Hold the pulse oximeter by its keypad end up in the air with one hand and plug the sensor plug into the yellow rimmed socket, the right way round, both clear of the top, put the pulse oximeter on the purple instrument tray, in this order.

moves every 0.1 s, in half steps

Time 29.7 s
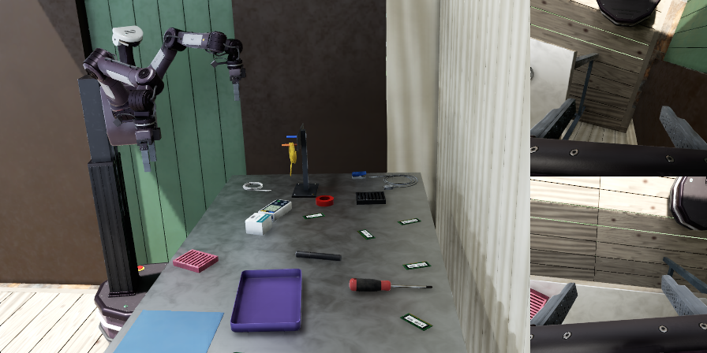C518 R397631700500600500496500600110e350552761 L461610870500600500496500600110e395546912

R498500502 L498502502
R498496502 L498498502
R498486502e500486500 L498486502e500486500
R498472502e500470498 L496472502e502470502
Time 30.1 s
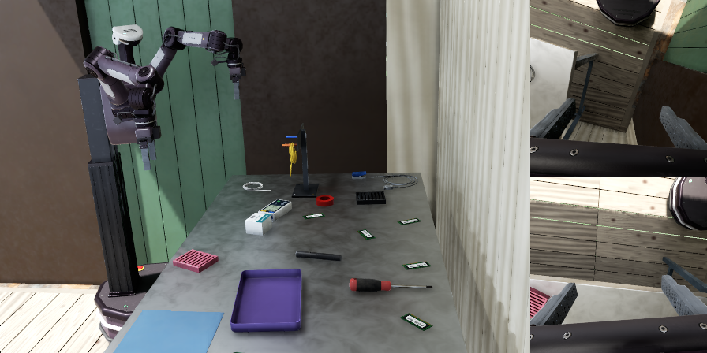C518 R397629700500600500496500600110e350551761 L462607870500600500496500600110e395545912

R496458502e500460500 L496460504e500460500
R498450504e504456502 L498452504e496458492
R498448502e504454504 L498448502e496458490
R498456502e502458500 L498456502e498458496
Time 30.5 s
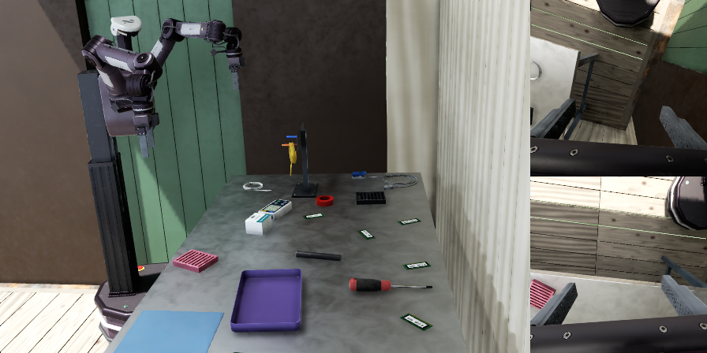C518 R397618700500600500496500600110e350541761 L461597870500600500496500600110e394536911

R498462502e500460498 L498462502e500460500
R498460502e502460500 L498460502e500460498
R496460502e502460500 L498460502e500460498
R498460502e500460500 L496460502e500460498
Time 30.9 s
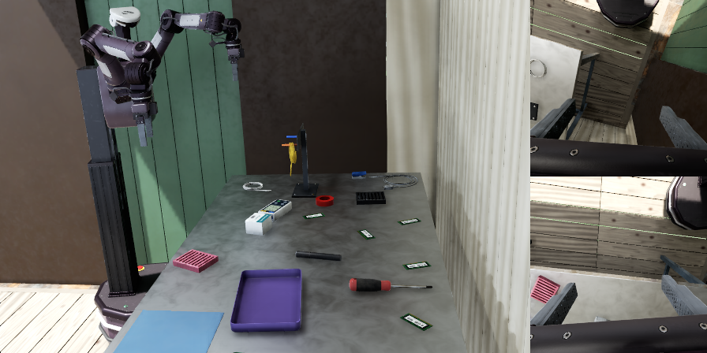C518 R397609700500600500496500600110e350532761 L462588870500600500496500600110e394526911

R498460502e500460500 L496460502e502460500
R498458502e502460500 L498460502e502460500
R498462502e500460498 L498462504e502460500
R498470502e498464496 L498470504e506462506
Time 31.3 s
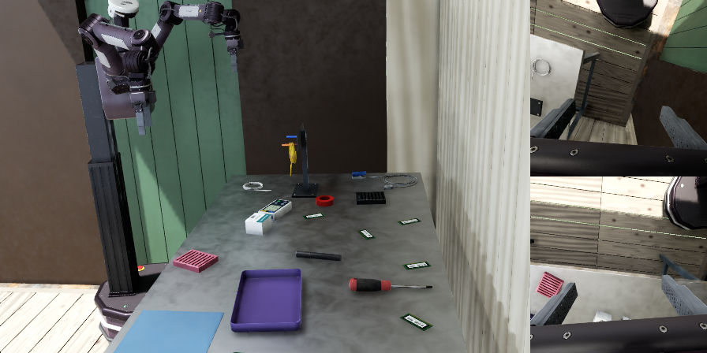C518 R397600700500600500496500600110e350523761 L462579870500600500496500600110e394517911

R496482502e496476496 L496484502e506474508
hold
R498500504
hold
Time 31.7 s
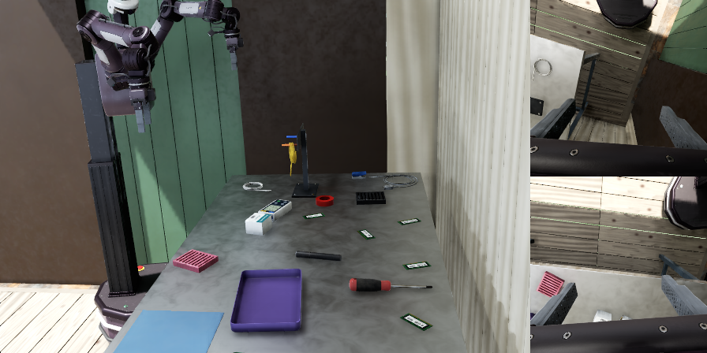C518 R397599700500600500496500600110e350520761 L461578870500600500496500600110e395514912

hold
hold
B500499500
B502495498
L498500502 B505490496
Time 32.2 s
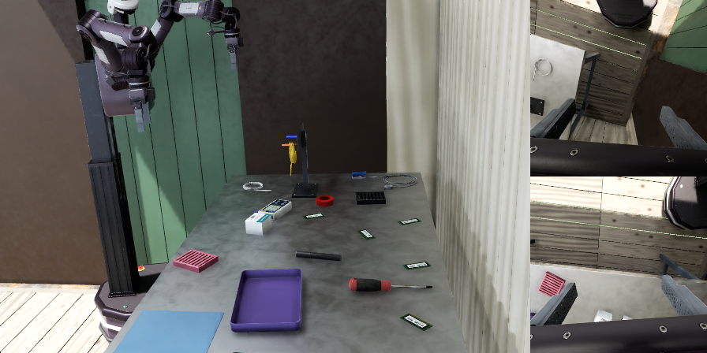C518 R396598699500600500497500600110e350520760 L462577868500600500497500600110e395514911

B507484494
B509479492
B511474490
B513469488
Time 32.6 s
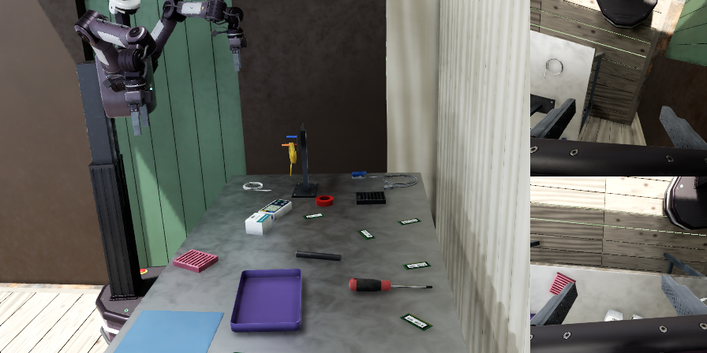C518 R396599687500600500499500600110e351520751 L466577855500600500499500600110e400514900

B515465486
B517461485
B518457483
B519453482
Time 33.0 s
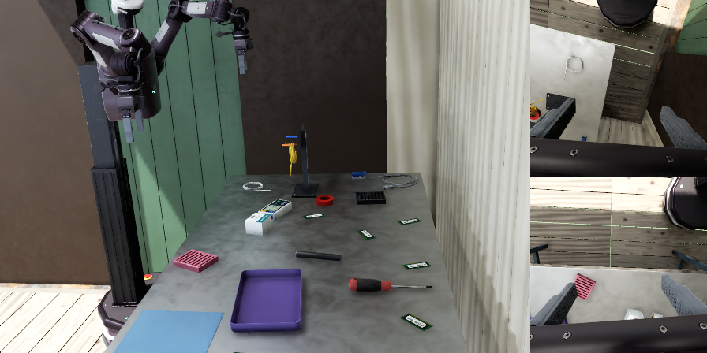C518 R395599666500600500504500600110e354520733 L473577830500600500504500600110e409514881

B520451481
B521449480
B522448480
B522447480
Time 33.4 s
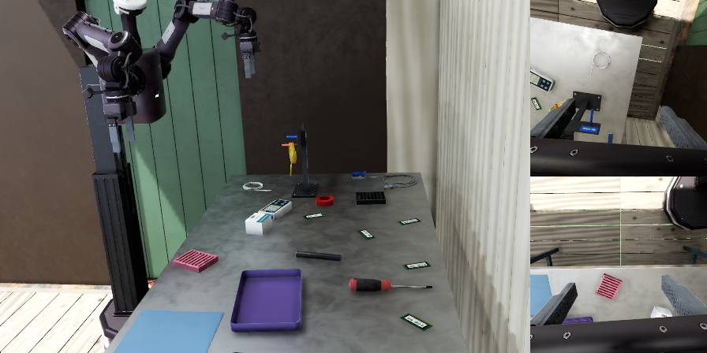C518 R393599640500600500510500599110e355520710 L481577799500600500510500599110e420514854

B522447479
B522447479
B521448480
B521449480
